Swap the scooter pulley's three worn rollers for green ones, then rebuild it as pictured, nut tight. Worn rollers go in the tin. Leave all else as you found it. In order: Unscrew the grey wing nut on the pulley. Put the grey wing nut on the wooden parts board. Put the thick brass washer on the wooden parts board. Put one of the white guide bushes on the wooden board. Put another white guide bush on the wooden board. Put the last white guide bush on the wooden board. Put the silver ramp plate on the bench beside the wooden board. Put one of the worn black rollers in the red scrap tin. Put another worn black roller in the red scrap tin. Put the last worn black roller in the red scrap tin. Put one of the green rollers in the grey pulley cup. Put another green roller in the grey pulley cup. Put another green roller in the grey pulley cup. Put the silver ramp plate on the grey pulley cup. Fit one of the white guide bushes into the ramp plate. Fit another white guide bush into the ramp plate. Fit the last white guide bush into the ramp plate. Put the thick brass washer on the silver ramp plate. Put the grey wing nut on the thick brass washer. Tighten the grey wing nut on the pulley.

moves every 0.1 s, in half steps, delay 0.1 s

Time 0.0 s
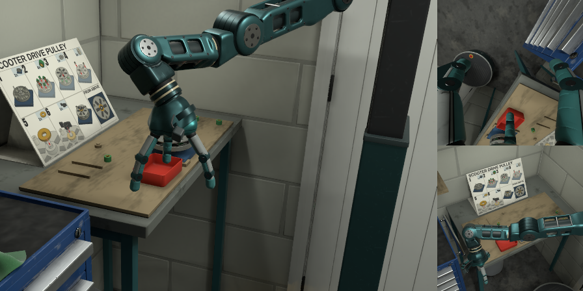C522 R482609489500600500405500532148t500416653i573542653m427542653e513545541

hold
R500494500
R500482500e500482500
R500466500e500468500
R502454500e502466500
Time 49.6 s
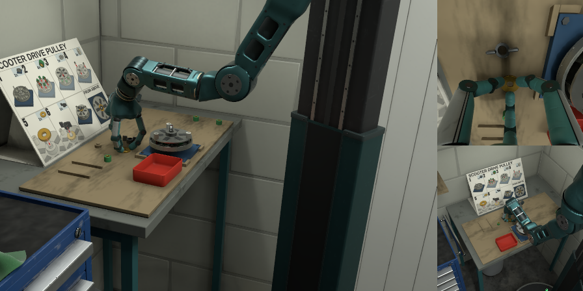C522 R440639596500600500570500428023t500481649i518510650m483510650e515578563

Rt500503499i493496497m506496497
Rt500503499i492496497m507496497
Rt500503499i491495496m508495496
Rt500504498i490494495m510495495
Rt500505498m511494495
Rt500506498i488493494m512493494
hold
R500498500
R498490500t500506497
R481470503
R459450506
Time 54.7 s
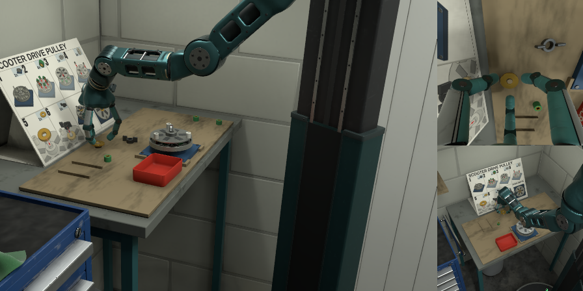C522 R421632600500600500570500428045t500469652i527515653m473516653e495564569

R576456478t500505500i495497500m505497500
R594458472t500504500i495497500m504498500
R605462469t500503499i494496498m505497498
R609466468t500501500i498499500m502499500
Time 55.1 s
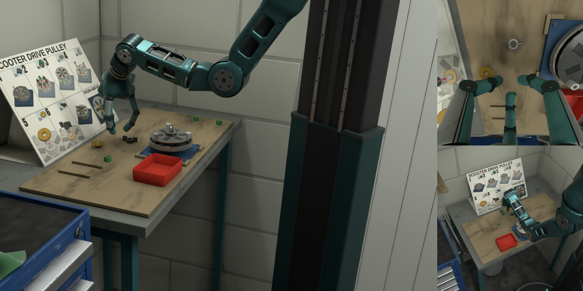C522 R438623595499600500570501428029t500477652i520512653m480511653e510576564

R604470471t500501500i499500500
R593474474
R571482481
R549488488
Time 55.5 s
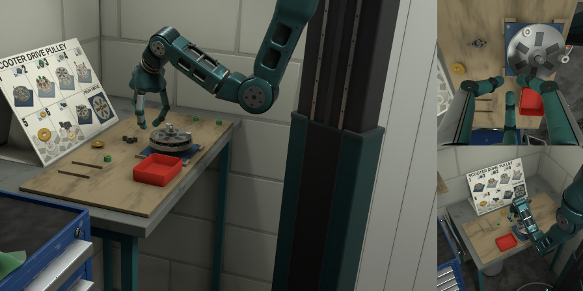C522 R459616589499600500570501428026t500479652i519511653m482511653e529583559

R525494492
hold
hold
hold
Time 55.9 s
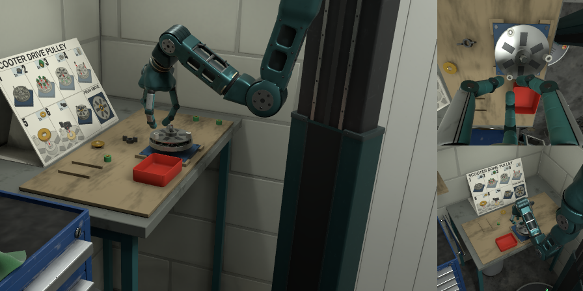C522 R464615587500600500570500428026t500479652i519511653m482511653e534585557

hold
hold
hold
R500516500
R500530502
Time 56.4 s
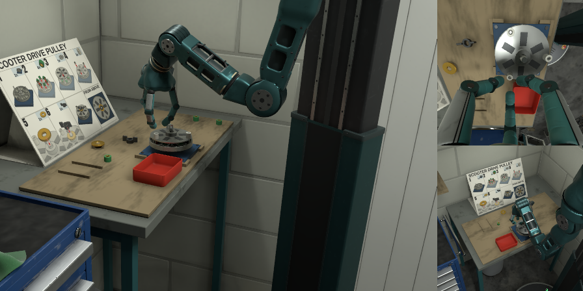C522 R464615587500600500570500428026t500479652i519511653m482511653e533584557

R500534500
R502530500
R502524500
R500516500
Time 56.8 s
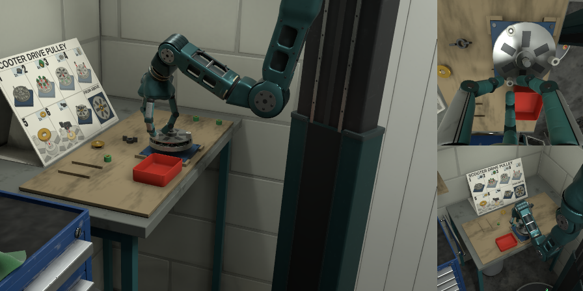C522 R464622588501600500570499428026t500479652i519511653m482511653e536585557

R498510500
hold
R500500500
Rt500502500i497498500m503498500
